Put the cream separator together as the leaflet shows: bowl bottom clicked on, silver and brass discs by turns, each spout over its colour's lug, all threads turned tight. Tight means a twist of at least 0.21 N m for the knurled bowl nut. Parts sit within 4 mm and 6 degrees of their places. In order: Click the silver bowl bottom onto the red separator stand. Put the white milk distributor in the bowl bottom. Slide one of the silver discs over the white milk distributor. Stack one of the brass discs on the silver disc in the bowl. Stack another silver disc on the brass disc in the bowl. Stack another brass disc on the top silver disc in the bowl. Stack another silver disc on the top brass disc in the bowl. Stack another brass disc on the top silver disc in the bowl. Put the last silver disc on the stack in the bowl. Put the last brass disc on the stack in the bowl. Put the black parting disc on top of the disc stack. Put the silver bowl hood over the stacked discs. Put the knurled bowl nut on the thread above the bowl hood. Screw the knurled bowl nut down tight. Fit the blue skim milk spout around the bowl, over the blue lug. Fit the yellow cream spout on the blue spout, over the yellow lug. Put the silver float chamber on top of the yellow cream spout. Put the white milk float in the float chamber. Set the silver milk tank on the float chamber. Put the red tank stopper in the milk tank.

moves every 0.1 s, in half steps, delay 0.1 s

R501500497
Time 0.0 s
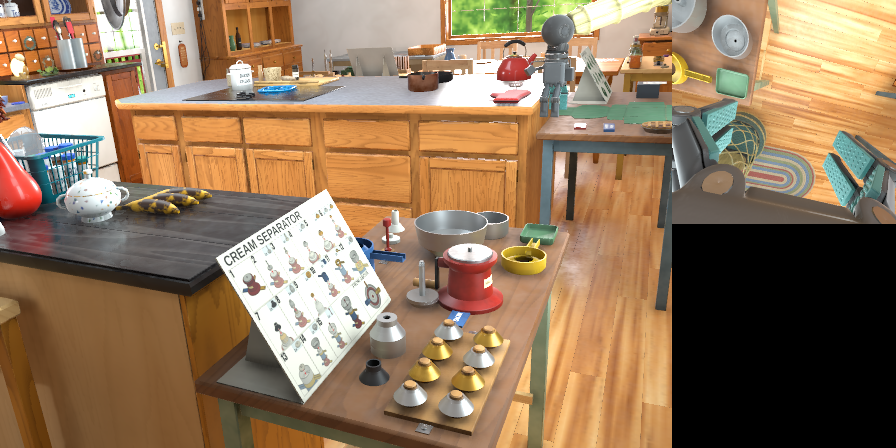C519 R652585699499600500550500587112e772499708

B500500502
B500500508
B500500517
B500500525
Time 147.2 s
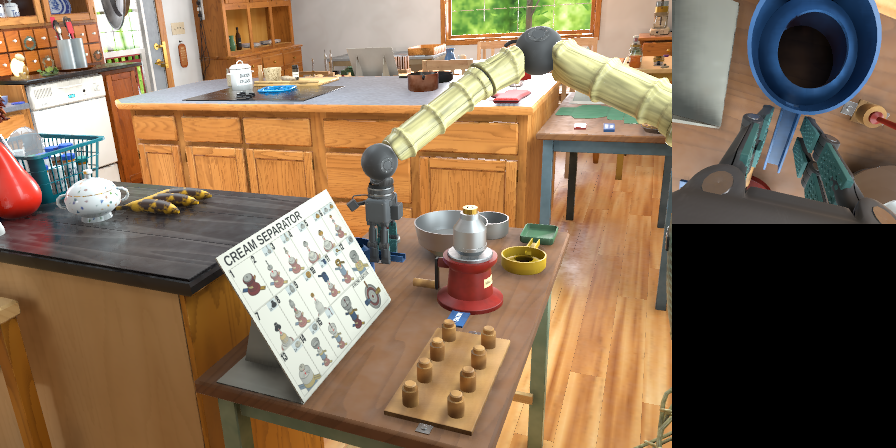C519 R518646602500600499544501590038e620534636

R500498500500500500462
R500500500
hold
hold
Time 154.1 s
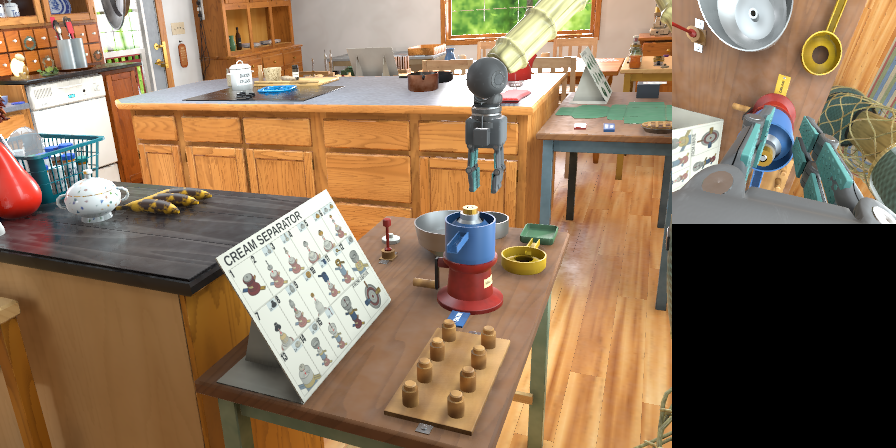C519 R579601587499600499589501454036e675477619

R561552570502502499500e546518540
R560556567e543520537
R560558564e539522534
R561562561e536522533
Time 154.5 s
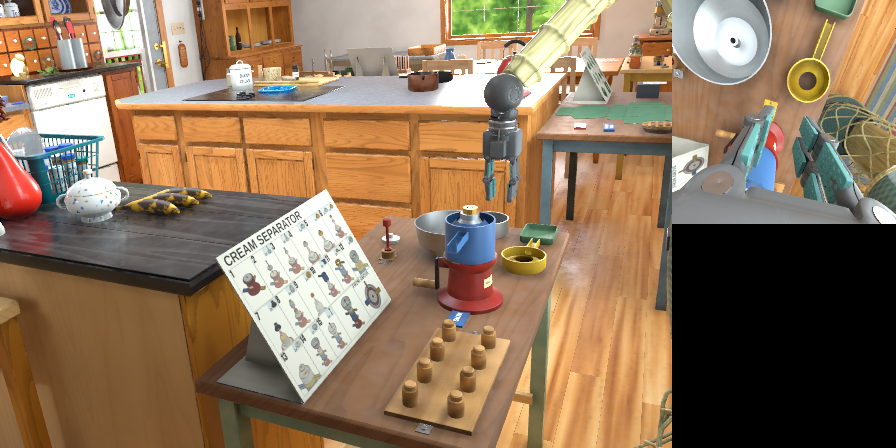C519 R592613602499600499589501454036e685482628

R560562562e534524532
R560564562e531524532
R559566560e530526530
R560568558e526526530
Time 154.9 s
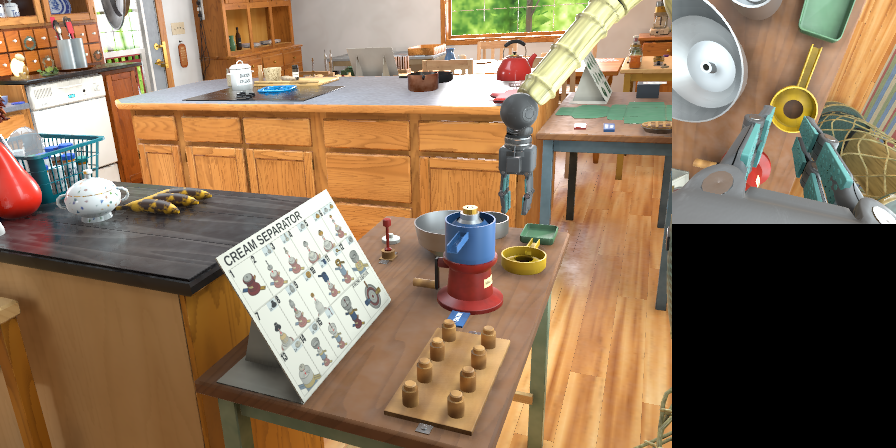C519 R605627615499600499589501454036e693488635

R556570555e519528529
R545572547502502499500e502526526
R536572536
R521560521
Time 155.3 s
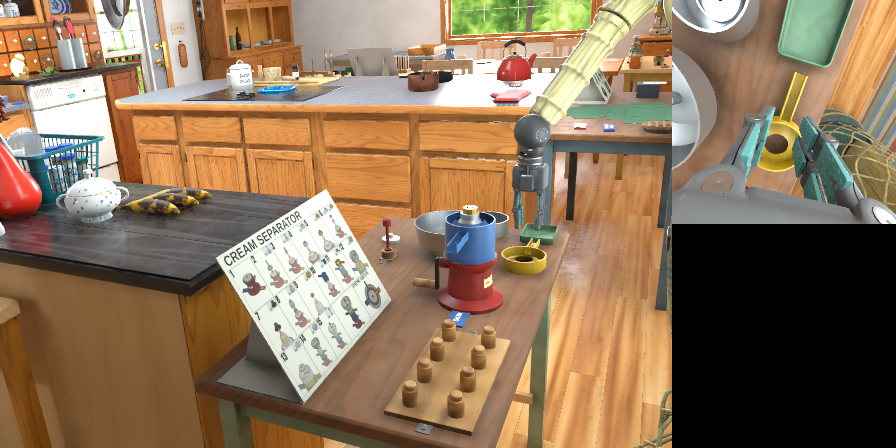C519 R615643625499600499588500453036e694495641

R510546506
R503524501e481510507
R500508500e496506506
Re501500502
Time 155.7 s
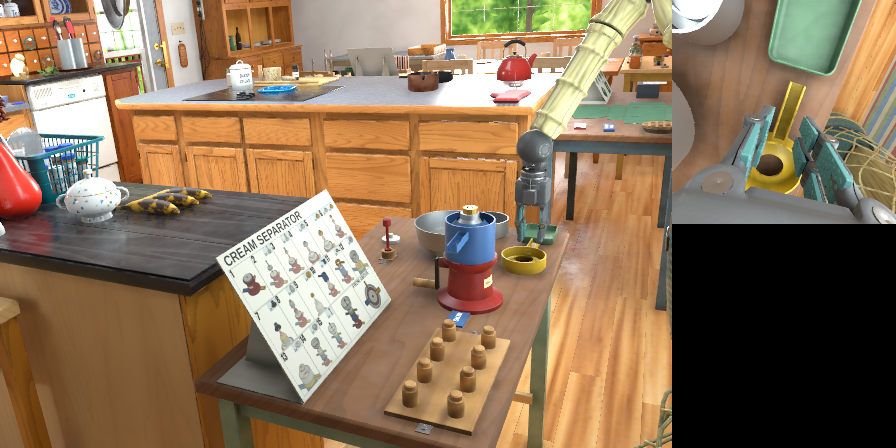C519 R617649627499600500588500453036e690497643

hold
hold
R499502503
R500508504
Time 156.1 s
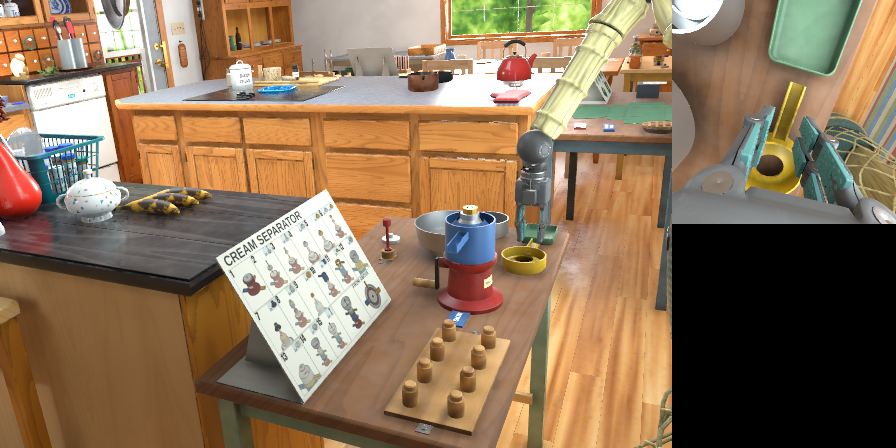C519 R616649627499600500588501453036e690497643

R499520503
R498530501
R500532500
R500530500
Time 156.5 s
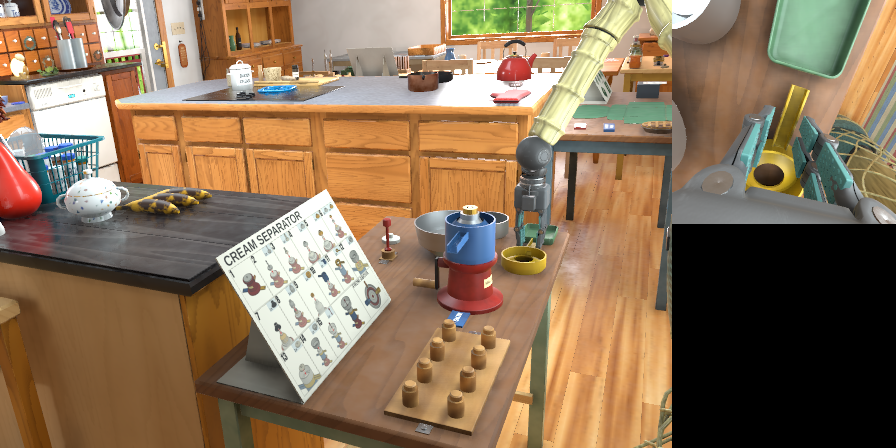C519 R616655627500600500588500453036e684499644

R499524498e482514509
R499518498e489514510
R500510500e495506504
Re497500499
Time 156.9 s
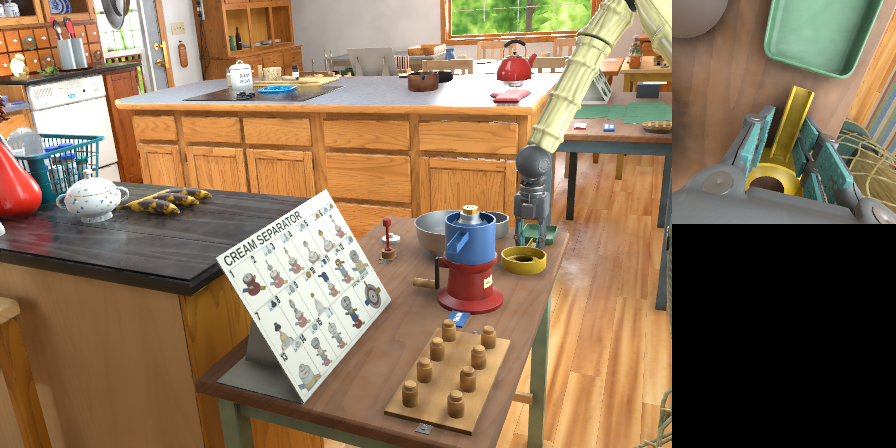C519 R616659627499600500588500453036e681501645

hold
R501498497500500500464
hold
R500500500
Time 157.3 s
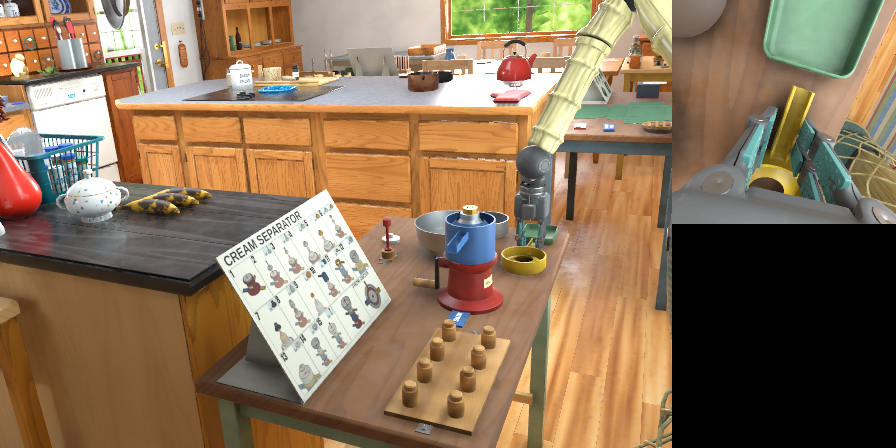C519 R617659627499600500588500453021e681501645

hold
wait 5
R500502500
hold
hold
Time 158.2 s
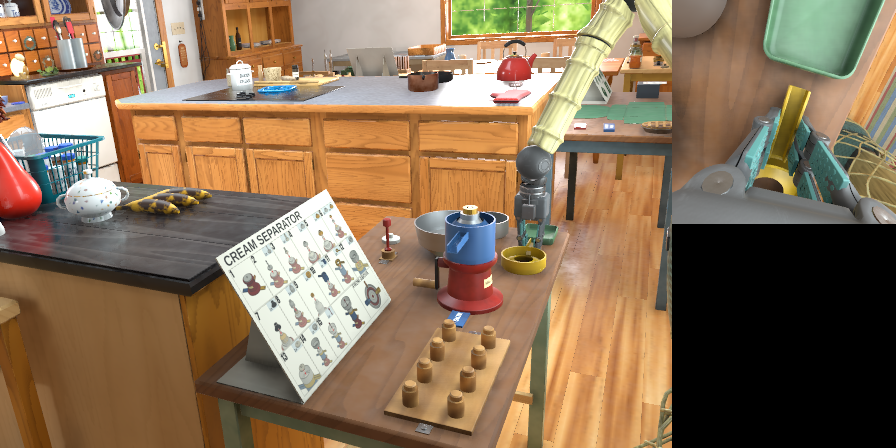C519 R616659627499600499588500453021e681501645

R497472499
R496442495e545474487
R489416487500498500500e561470483
R484406481e559468480
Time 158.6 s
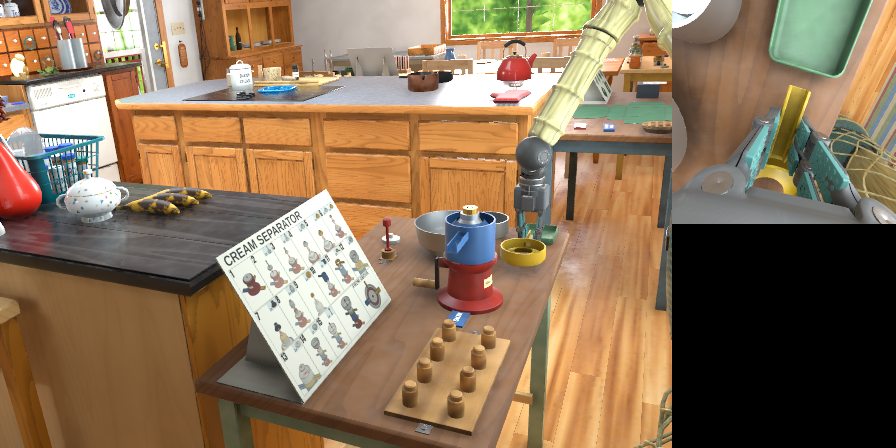C519 R615649626499600500589501454021e689497643

R474404475e548468474
R467406469e531470473
R462410463e518472473
R456412459e509472473
